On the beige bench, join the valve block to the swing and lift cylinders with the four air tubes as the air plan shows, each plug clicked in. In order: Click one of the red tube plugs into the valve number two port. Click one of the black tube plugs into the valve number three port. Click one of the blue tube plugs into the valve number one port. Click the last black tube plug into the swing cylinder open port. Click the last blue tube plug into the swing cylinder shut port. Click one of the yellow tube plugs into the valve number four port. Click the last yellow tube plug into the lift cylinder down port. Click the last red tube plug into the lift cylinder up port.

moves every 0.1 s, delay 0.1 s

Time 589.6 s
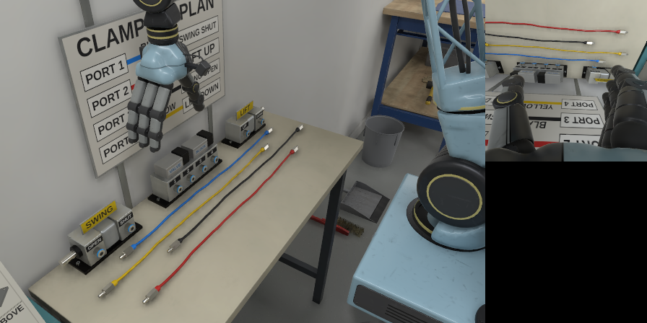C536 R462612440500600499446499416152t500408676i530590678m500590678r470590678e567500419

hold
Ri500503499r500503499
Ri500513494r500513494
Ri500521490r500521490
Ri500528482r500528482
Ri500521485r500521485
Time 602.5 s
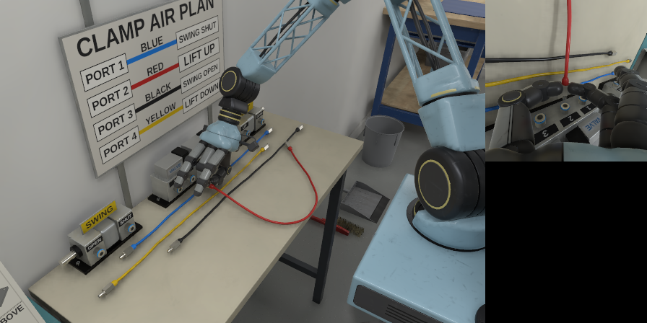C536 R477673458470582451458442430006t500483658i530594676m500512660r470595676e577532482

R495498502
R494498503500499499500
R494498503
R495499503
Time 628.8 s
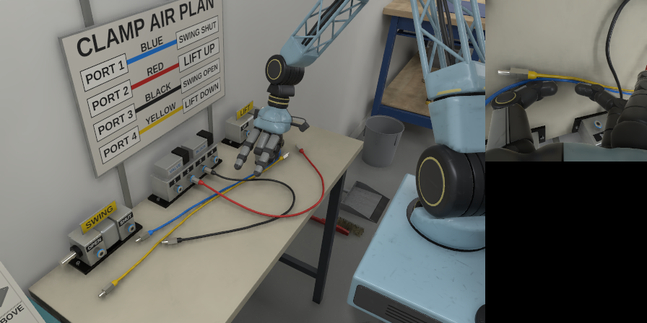C536 R518679493483594472452467419029t500473658i530624657m500525660r470624657e592523476

R518502531499509500500t500497501
R518502532499509501500e511504506
R518501532500508501500e511505506
R516502528500506500500t500495501
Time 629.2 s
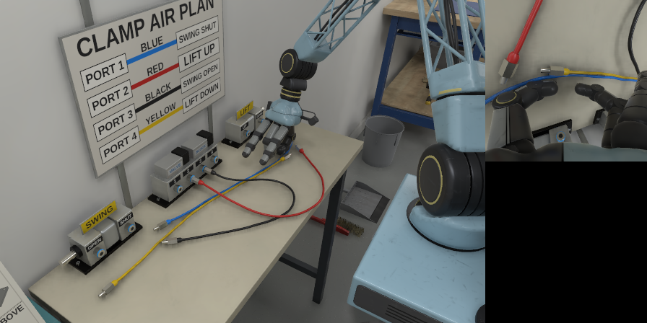C536 R526679505479594473443466425028t500474658i530624657m500525660r470624657e597524477

R512501521499504500500
R508494514
R504482509500502500500t500496501
R504474505500511498500t500499500
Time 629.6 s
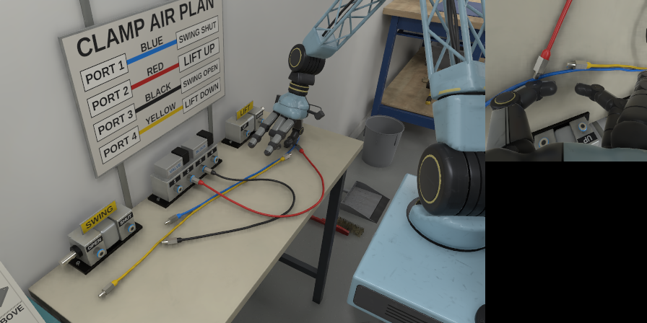C536 R531678514477594474438466429031t500471658i530624657m500525660r470624657e601525479

R506474503501525494500t500502499
R509478502501535491500
R509480502501537491500
R510482503501537491500
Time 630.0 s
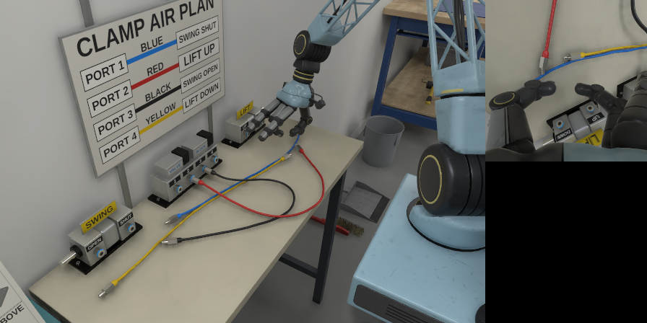C536 R534668516478596482417472452031t500471658i530624657m500525660r470624657e598516468

R511484504501537491500t500501500
R511488506501537491500
R513493509501536491500
R512501511500535491500
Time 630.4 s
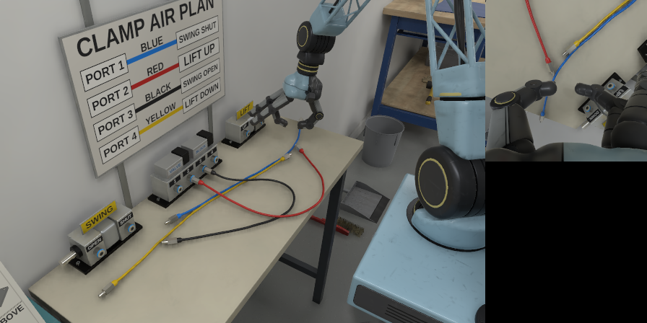C536 R538662518484598494401484502030t500472658i530624657m500525660r470625657e590508455

R510508511500535491500
R507512510501531491500
R506513509501526492500
R505513508501517495500
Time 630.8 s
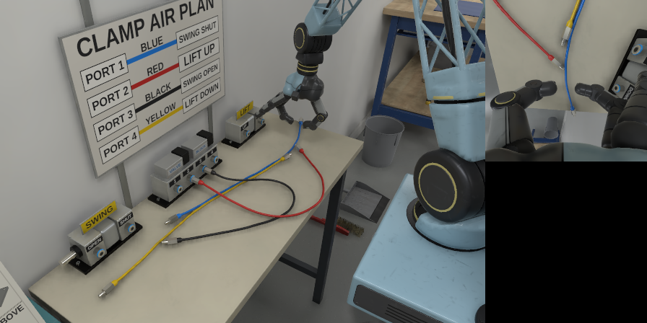C536 R543664522495600499413496550030t500472658i530624657m500525660r470625657e580509453

R504512507501508497500
R503508504
R501503501500500500500
hold
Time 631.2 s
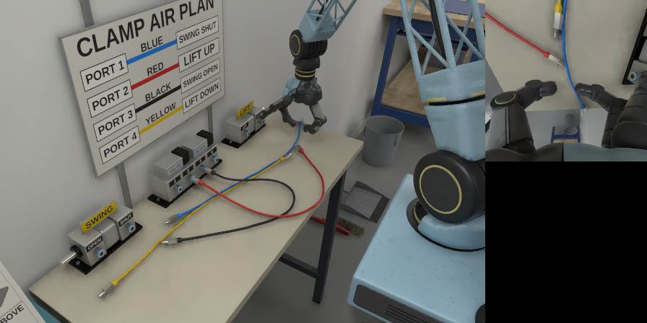C536 R545669525500600500423499563030t500472658i530624657m500525660r470625657e575512455

hold
R499500501
R500495504
R501489508500499500500
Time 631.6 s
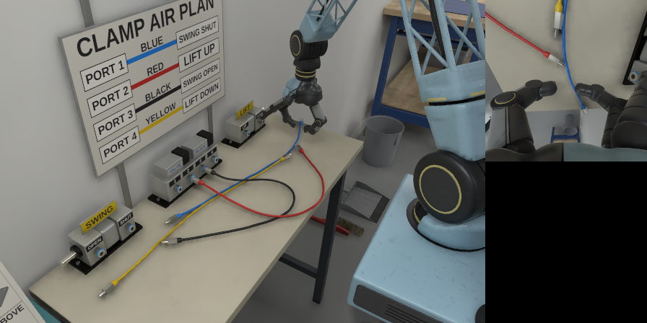C536 R545669525499600500423499563030t500472658i530624657m500525660r470625657e575512455

R503481517501495500500
R505478527501489501500
R507483537501482502500
R508492542501476503500
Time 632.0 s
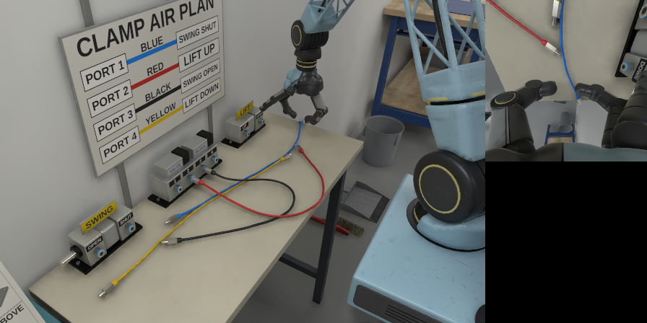C536 R546662532499600501418498557030t500472658i530624657m500525660r470625657e578511455

R507503541501474503500
R507511538501476503500
R505517530501481503500
R504519523502486503500
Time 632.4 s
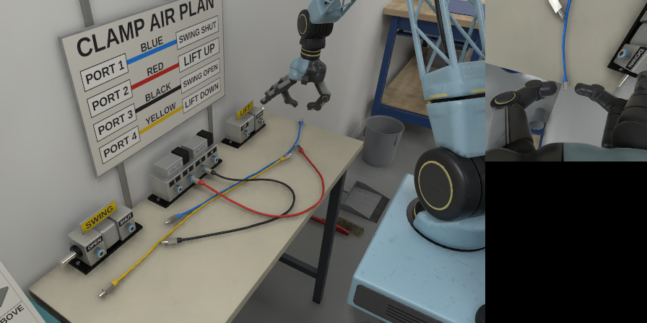C536 R549662548494600501403494525030t500472658i530624657m500525660r470625657e585517467

R502516514
R501510507501498500500
R500505503
hold
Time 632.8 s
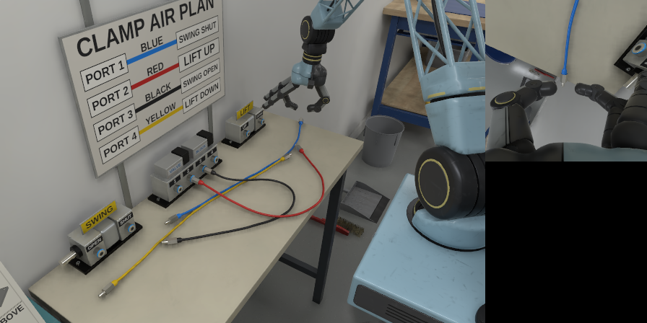C536 R550669555492600501401492512030t500472658i530624657m500525660r470625657e587522474

hold
hold
R500505500500501501500
R501511500500502501500
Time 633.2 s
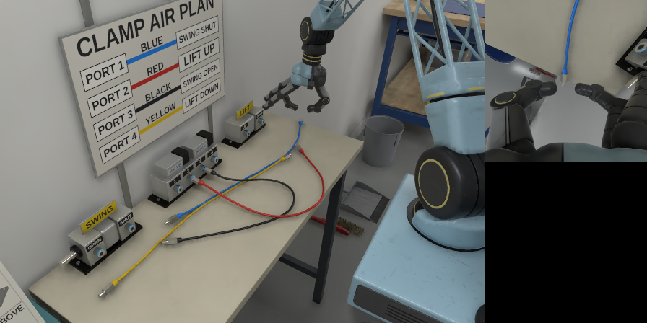C536 R550669556492600501401492512030t500472658i530624657m500525660r470625657e587523475

R502518500500504501500
R502522500500505500500
R501521500500504500500
R500517500
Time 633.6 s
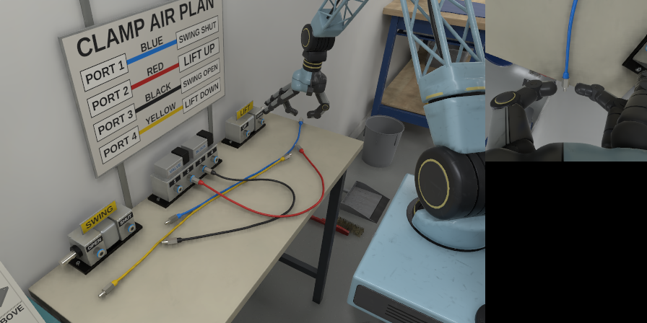C536 R551676556491600501402491517030t500472658i530624657m500525660r470625657e587525478

R500512500
R500507500
R500503500
hold
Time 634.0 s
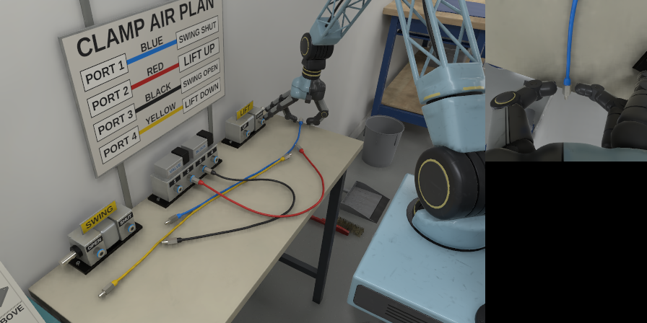C536 R551681556491600501402491519030t500472658i530624657m500525660r470625657e586528480

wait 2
Rt500503500m500497500
Rt500505500m500495500
hold
Rt500504500m500495500
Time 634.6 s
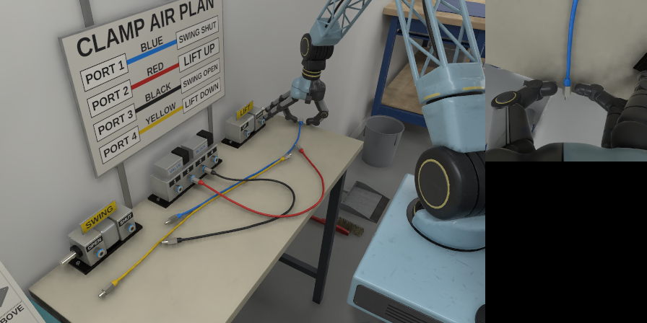C536 R551681556491600502402491519026t500474658i530624657m500523660r470625657e586528481

Rt500503500m500495500
Rt500503500m500495500
Rt500503500m500495500
Rt500504500m500495500
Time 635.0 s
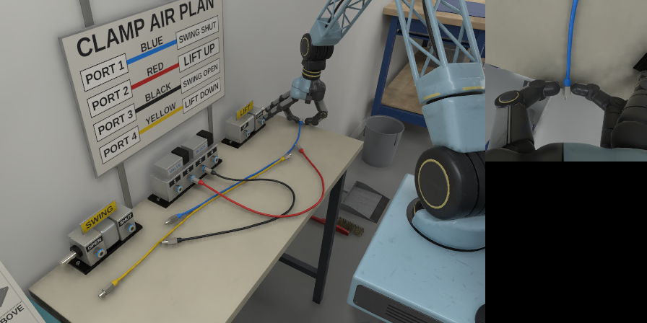C536 R551681556491600502402491519017t500478658i530624657m500518660r470625657e586528481

Rt500504500m500495500
Rt500504499m500495500
Rt500502498i500499501m500496498r500499501
Ri500496503m500496497r500496503
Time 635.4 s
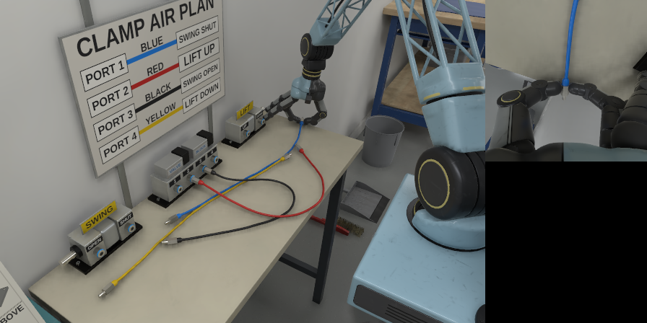C536 R551681556491600502402491519009t500481659i530624657m500513661r470625657e586528480

Rt500503498i500495504m500494497r500495505
Ri500495505r500495505
Ri500496503r500496504
Rt500504499i500496503r500498501
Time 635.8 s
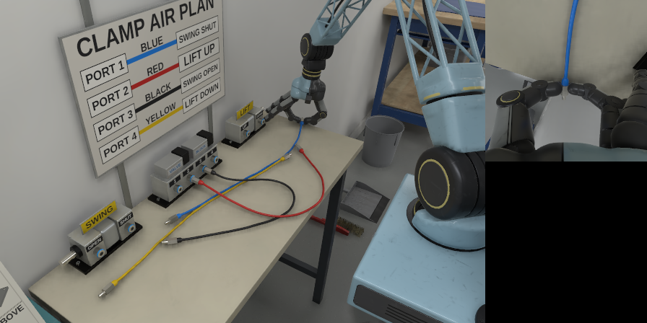C536 R551681556491600502402491519008t500481657i530620661m500512660r470620661e586528480

R500500500
R500499500i500498502
Rm500494497
Rt500504498i500498502m500492496r500504496
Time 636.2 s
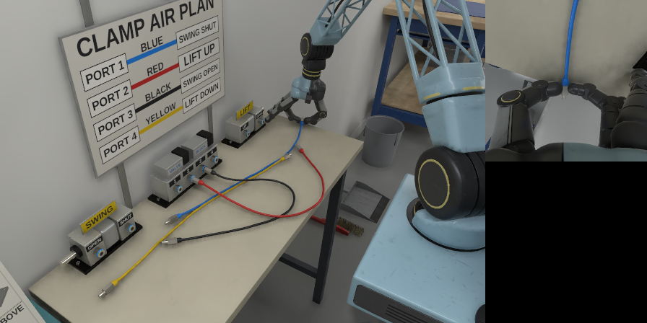C536 R551681556491600502402491519007t500482658i530616664m500513660r470614666e586528480

hold
Rt500505498m500491495r500504496
Rm500490495
R501497499t500506497i500499501m500489494r500504497
R502493498
R503486495500498500500t500507497m500487493r500504497
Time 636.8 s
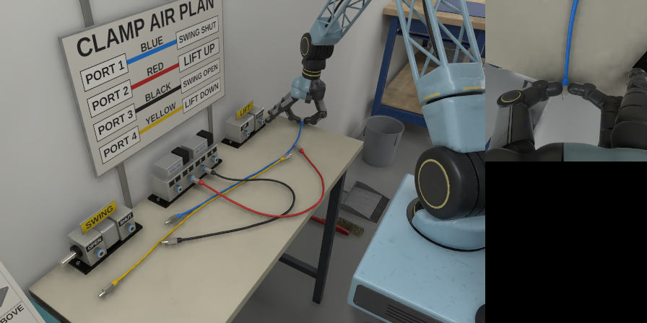C536 R551681556491600502402491519007t500482658i530615665m500512660r470612667e586528480

R504478492500495499500t500508496i500501499m500487492
R505472489501487497500
R505469489503475495500t500509496i500501499m500485491r500501499
R504468487503465493500i500498501
